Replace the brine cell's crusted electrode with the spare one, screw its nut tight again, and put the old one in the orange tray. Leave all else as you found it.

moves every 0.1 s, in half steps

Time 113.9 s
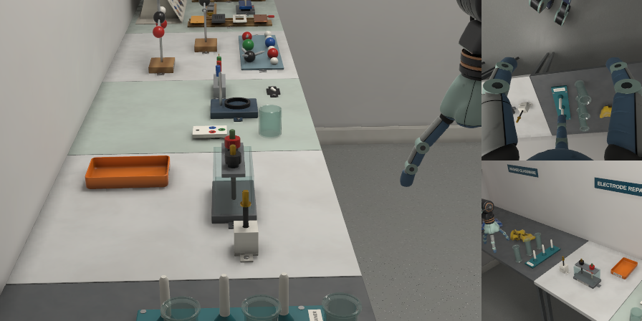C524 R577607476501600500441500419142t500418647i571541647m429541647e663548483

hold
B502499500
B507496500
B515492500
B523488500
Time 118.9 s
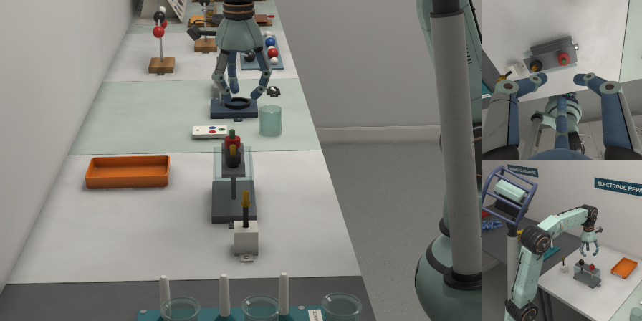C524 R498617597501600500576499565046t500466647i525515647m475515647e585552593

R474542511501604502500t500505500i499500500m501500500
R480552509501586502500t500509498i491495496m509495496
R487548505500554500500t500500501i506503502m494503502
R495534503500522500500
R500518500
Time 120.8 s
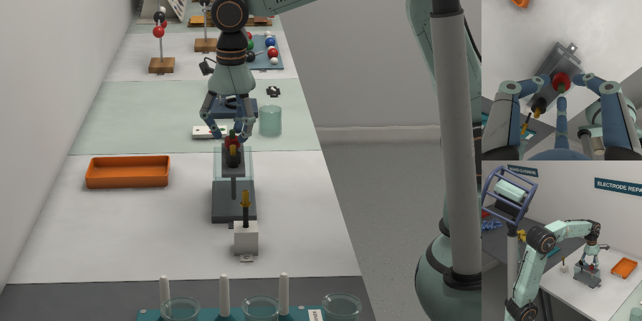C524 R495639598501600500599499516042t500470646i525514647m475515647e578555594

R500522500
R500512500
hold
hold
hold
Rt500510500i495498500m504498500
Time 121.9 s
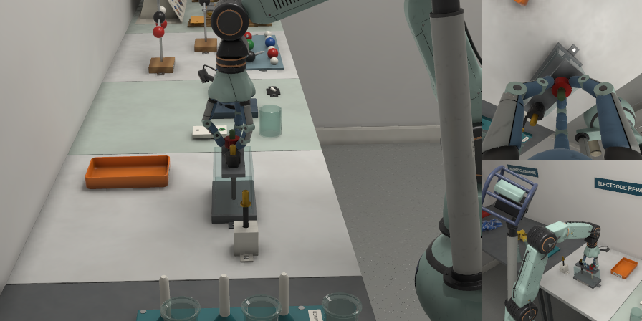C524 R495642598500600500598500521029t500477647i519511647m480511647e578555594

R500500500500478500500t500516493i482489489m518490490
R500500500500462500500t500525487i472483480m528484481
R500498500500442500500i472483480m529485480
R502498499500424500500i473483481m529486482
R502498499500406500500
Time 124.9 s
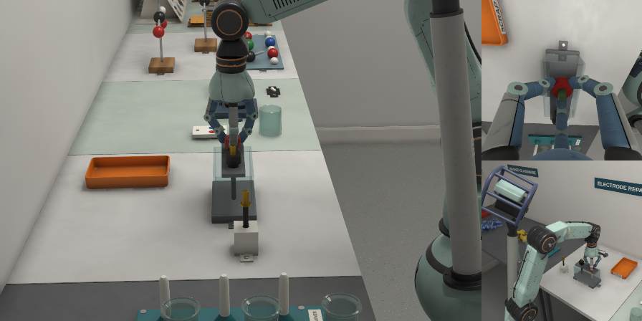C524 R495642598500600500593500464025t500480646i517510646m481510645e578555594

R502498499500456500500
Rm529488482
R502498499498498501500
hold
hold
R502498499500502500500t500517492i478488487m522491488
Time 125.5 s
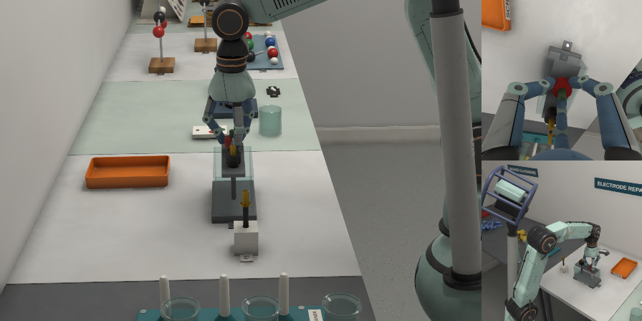C524 R495642598500600500597500477025t500480646i517510646m482510645e578555594

R502498499500504500500t500506498i492496497m508497497
R502498499500508500500t500499500i501500500m499500500
R500498500500518500500t500497500i502501500m497501500
R500500500500546500500t500496500i503503500m496502500
R501500502500574500500t500494500i505504500m495503500
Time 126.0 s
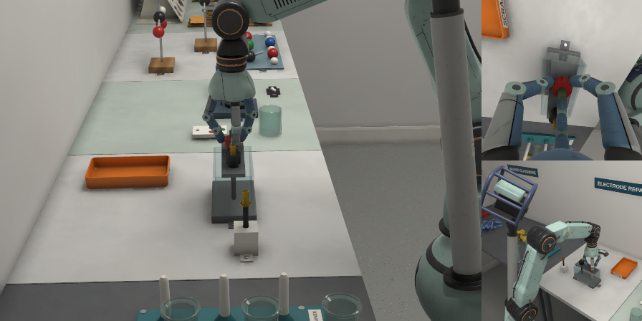C524 R495642598500600500594500466031t500477646i520511646m479512646e578555594

R500500500500592500500
R500500500500602500500
R500500500500604500500
R500500500498608501500
R500500500498608501500
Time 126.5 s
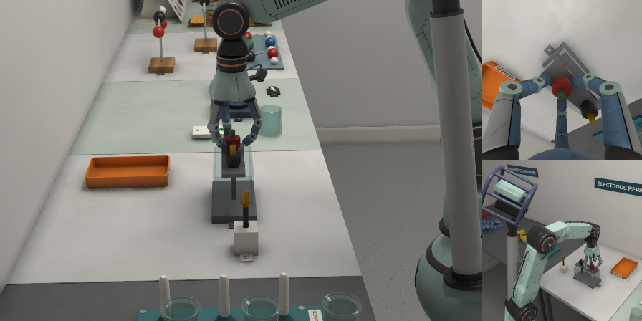C524 R495642598500600500521500402041t500472646i525515646m475514646e578555594

R500500500499606498500
R500500500499604498500
R500500500500606500500
R500500500500606500500
R500500500498606501500
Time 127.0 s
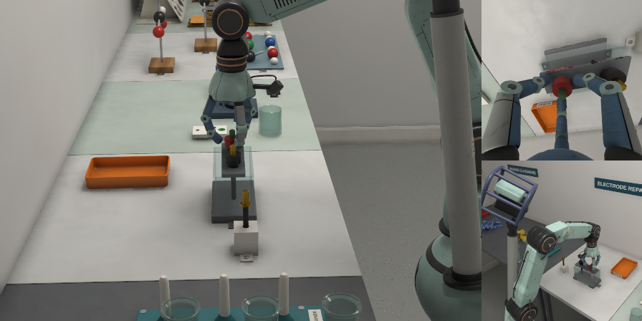C524 R495642598500600500428500430041t500472646i525515646m475514646e578555594

R500500500498608501500
R500500500500606500500
R500500500500606500500
R500500500500606500500
R500500500498606501500
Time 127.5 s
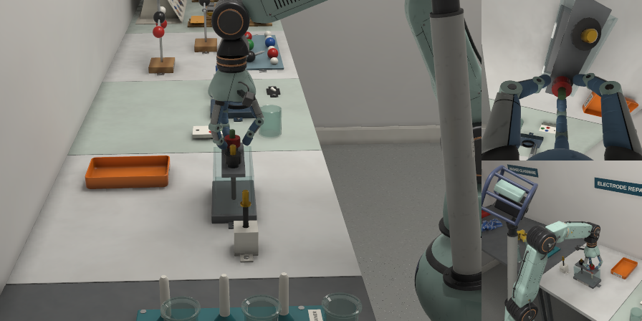C524 R495642598500600500401500515041t500472646i525515646m475514646e578555594

R500500500498604501500
R500500500500604500500
R500500500500606500500
R500500500498606501500
R500500500498606501500
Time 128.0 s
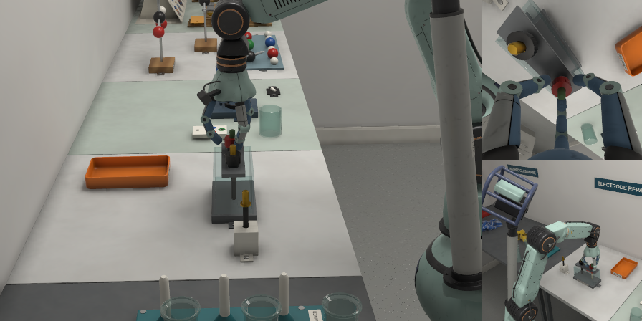C524 R495642598500600500459500591041t500472646i525515646m475514646e578555594

R500500500500594500500
R500500500500576500500
R500500500500544500500
hold
hold
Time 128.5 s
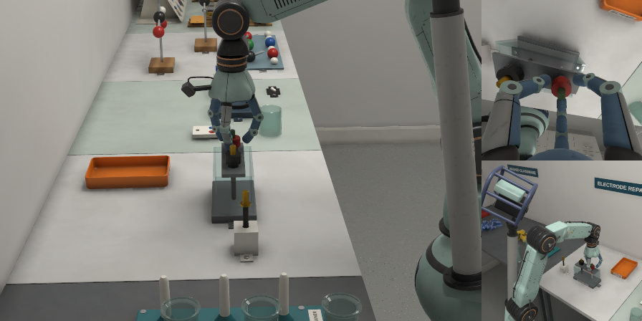C524 R495642598500600500524500597041t500472646i525515646m475514646e578555594

R500500500500500500500
hold
Rt500504500i496498500m503498500
R500500500500498500500
Rt500504500i496498500m503498500
R500500500500496500500t500504500i496497500m503498500
Rm503498500
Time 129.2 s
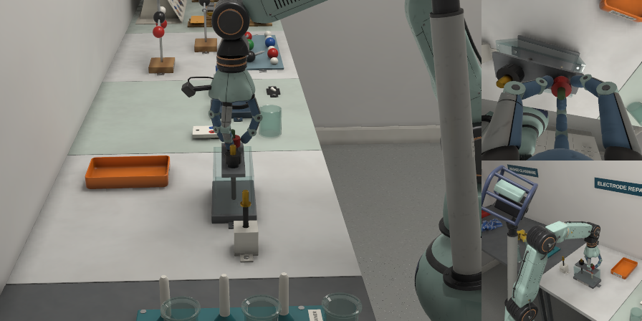C524 R495642598500600500522500597032t500477646i521512646m478512646e578555594

R500500500500494500500t500499500i500499500m500501500
R500500500500488500500t500506497i492495496m507496497
R500500500500460500500t500514493i483490490m517491491
R500500500500430500500t500515494i482490490m518490491
R500498500500410500500t500515493i482489489m518490490
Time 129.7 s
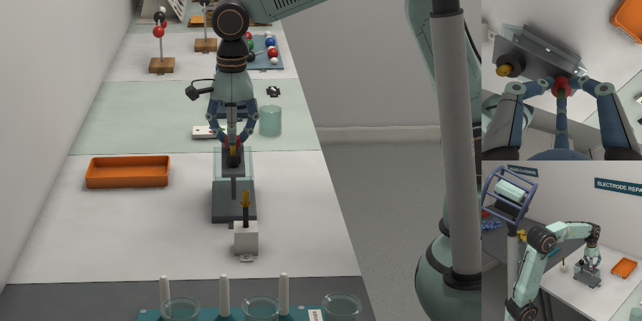C524 R495642598500600500499500600026t500479645i517511645m481511645e578555594

R500498500500400500500t500517492i480487488m520488488
R500498500500392500500t500518491i479486487m522488487
R503498501502392499500t500520490i477485485m524486485
R503498501502394499500t500522489i476484484m526485484
R501498502500392500500t500521489m524486484
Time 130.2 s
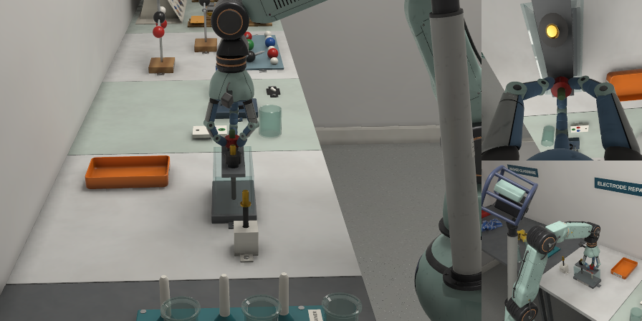C524 R495642598500600500418500557025t500479645i517511645m482511645e578555594

R501500502500392500500i477484485m524486485
R501500502502392499500t500520490i478485485m523486485
R501500502502392499500
R501498502500392500500
R501498502501394502500t500519491i478485486m522486486
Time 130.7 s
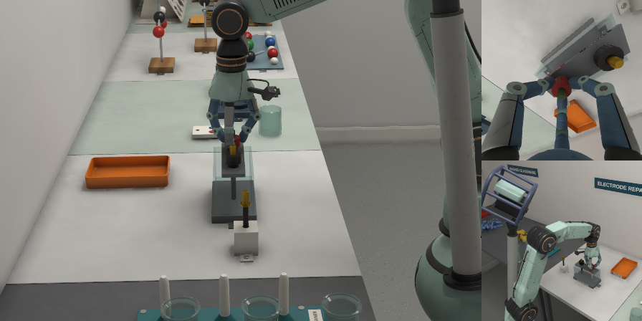C524 R495642598500600500409500459025t500480645i517511645m482511645e578555594

R501500502501394502500i479485486
R501500502502394499500
R499498503502394499500t500518491
R499498503500394500500
R499500503501392502500
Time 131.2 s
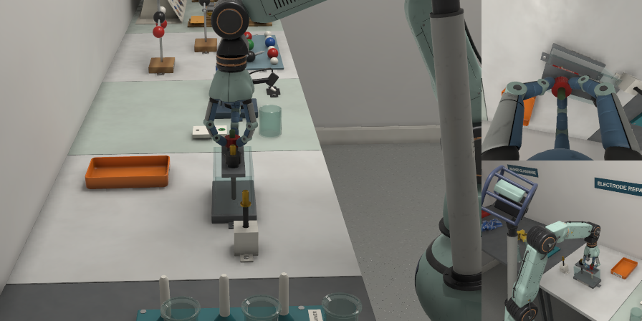C524 R495642598500600500496500400025t500480645i517511645m482511645e578555594

R498500501501392502500i480485487m521486487
R498498501500394500500
R498500501500394500500
R498500501501396502500
R500498500501406502500
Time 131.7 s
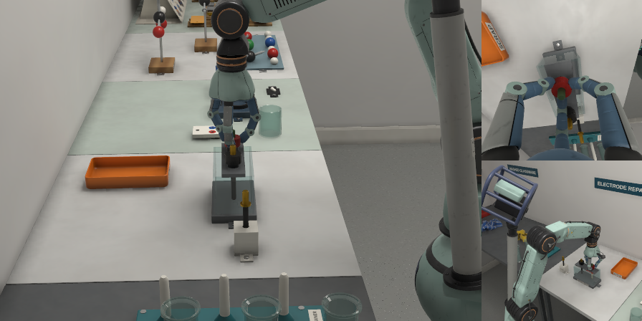C524 R495642598500600500577500436025t500479645i517511645m482511645e578555594

R500500500500424500500
R498500501500458500500
R500500500500486500500
hold
hold
Rt500509496i490492495m511493494
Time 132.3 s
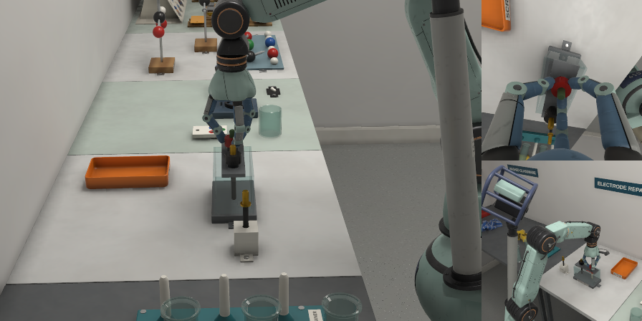C524 R495642598500600500597500477025t500479645i517510645m482511645e578555594

R500500500500504500500t500499500i499500500m501500500
R498500501500508500500t500498500i502501500m498501500
R498500501500516500500t500496500i503502500m497502500
R500500500500544500500i503502500m497501500
R500500500500572500500i502501500m498501500
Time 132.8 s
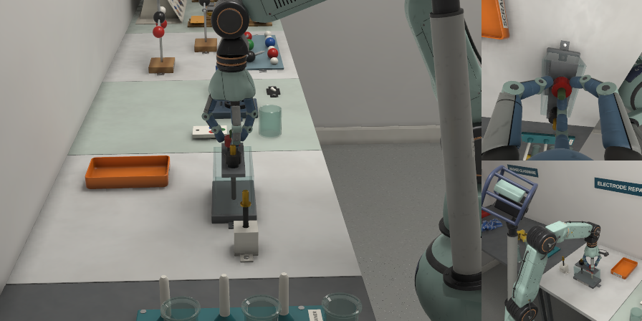C524 R495642599500600500594500466032t500476646i519512645m479513645e578555594

R500500500500592500500t500498500i503501500
R500500500500602500500t500498501i503501501m498501501
R500500500500606500500t500498501i503501501m498501501
R500500500498606501500t500498501i503501501m498501501
R499500498498606501500
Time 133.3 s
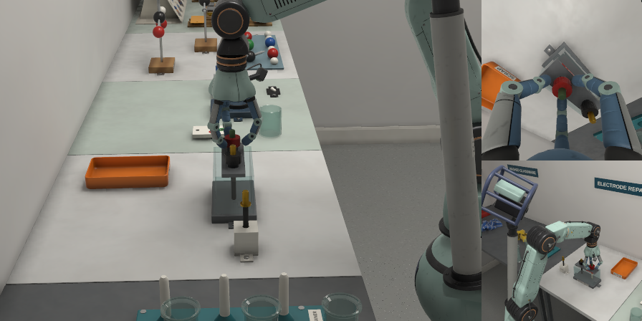C524 R495642599500600500520500402040t500472647i524514646m476514646e578555594

R500500500500606500500
R500500500500606500500m499500500
R500500500500606500500
R500500500498606501500
R500500500498606501500
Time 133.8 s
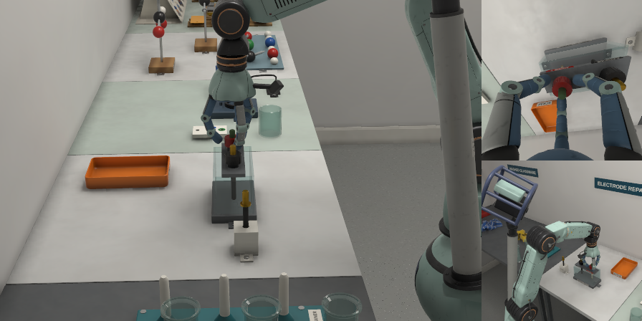C524 R495642598500600500428500430041t500471647i525514647m475514647e578555594

R500500500497608499500
R500500500499606498500
R500500500500606500500
R500500500500606500500
R500500500498606501500
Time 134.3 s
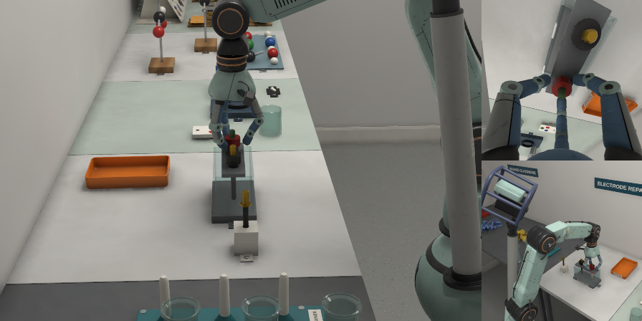C524 R495642598500600500403500524041t500471647i525514647m475514647e578555594

R500500500498606501500
R500500500500606500500
R500500500500608500500
R500500500500604500500
R500500500500604500500
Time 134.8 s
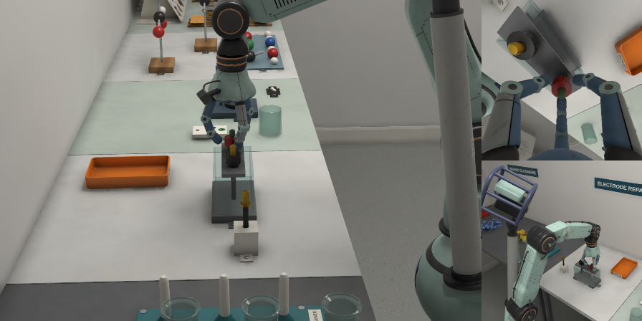C524 R495642598500600500469500595041t500471647i525514647m475514647e578555594

R500500500498594501500
R500500500498576501500
R500500500500542500500
R500500500500514500500
hold
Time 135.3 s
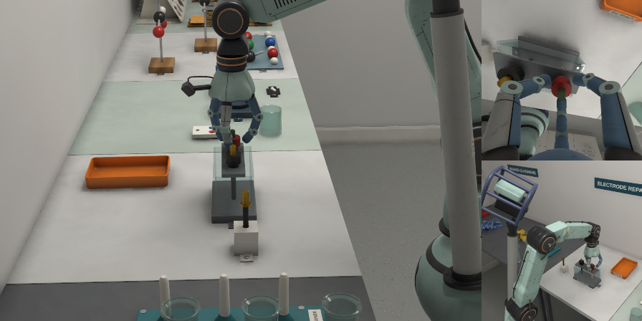C524 R495642598500600500524500597041t500471647i525514647m475514647e578555594

hold
R500500500500498500500t500505500i496498500m505498500
R500500500500496500500
Rt500506500i496497500m505497500
R500500500500496500500t500502499i499499499m501499499
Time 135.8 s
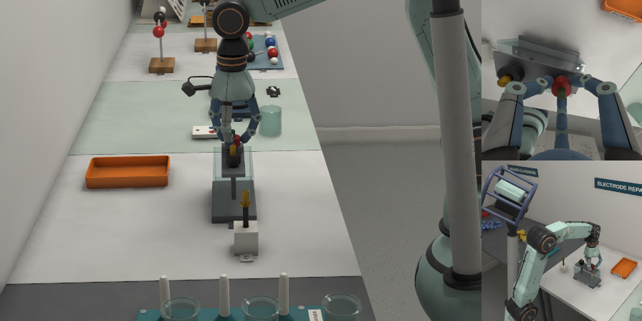C524 R495642598500600500522500598031t500477647i521512647m480512647e578555594

R500500500500494500500t500508497i490494496m510494496
R500500500500488500500t500514494i482490491m517490491
R500500500500460500500t500520490i476487486m524486485
R500498500502430499500i478487487m523487486
R500498500502408499500t500513494i486491492m516491491
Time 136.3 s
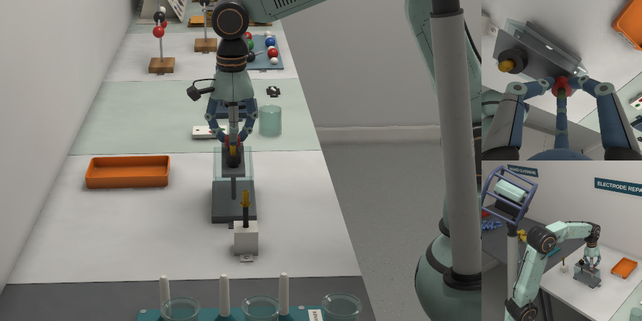C524 R495642598500600500482500598025t500479646i517510645m482510645e578555594

R500498500500398500500t500511495i488492494m514492493
R501498502500396500500t500513495i486491493m516491492
R501500502500392500500t500515493i484489491m518490490
R500500500500392500500t500517492i481488489m520489489
R500498500500394500500t500516493i482489490m519489490
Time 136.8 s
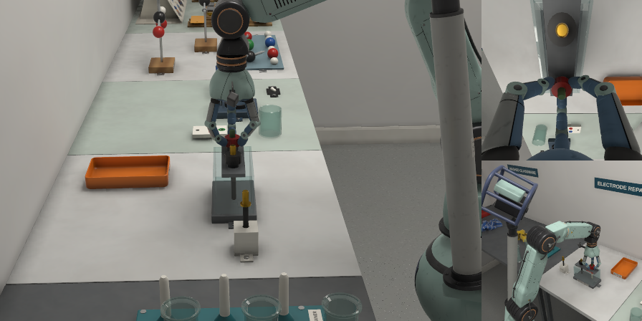C524 R495642598500600500408500538025t500479646i518510645m482511645e578555594

R500498500502394499500i483489490m518489490
R501500502502394499500t500515493i483489491
R501500502500394500500t500514494i484490492m517490491
R501498502500392500500t500513494i485490492m516490491
R500498500501392502500m515490492
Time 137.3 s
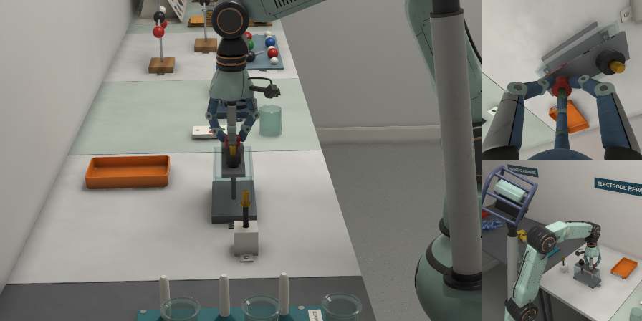C524 R495642598500600500413500450026t500479646i518510646m482511646e578555594

R500500500503394501500i486490492
R501500502502392499500t500512494i486491492m514491492
R500500500502392499500t500512495
R500498500500392500500i487491493
R500498500500392500500t500513494i486490492m516490491
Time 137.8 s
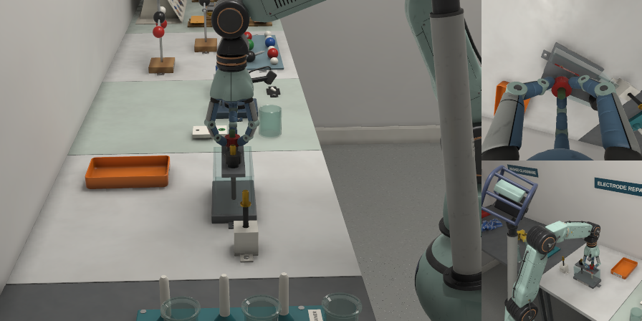C524 R495642598500600500497500400026t500479646i518510645m482510646e578555594

R501500502500394500500
R500500500501394502500
R500500500501392502500
R500498500502396499500
R498498501502408499500
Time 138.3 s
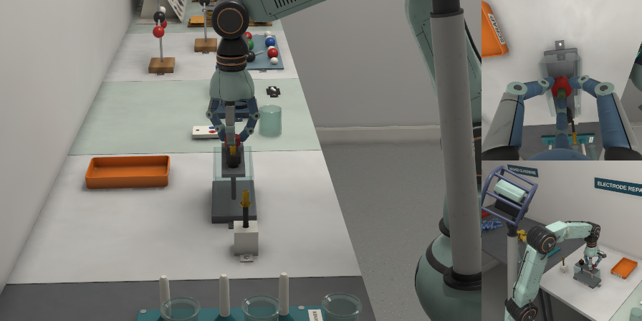C524 R495642598500600500587500451026t500479646i518510645m482511646e578555594

R500500500500424500500
R500500500500456500500
Rt500511495i488491494m513491493
Rt500509496i491493495m511493494
hold
Rt500507497i493495497m508494496
R500500500498502501500t500503499i497498499m503498499
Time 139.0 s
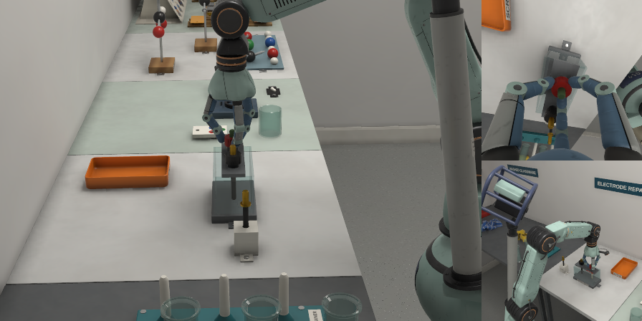C524 R495642598500600500597500477026t500479646i518510645m482511646e578555594

R500500500498504501500t500499500i501501500m499500500
R500500500500508500500t500497500i502502500m497501500
R500500500500516500500t500495500i504502500m496502500
R500500500500542500500i503502500
R500500500500572500500
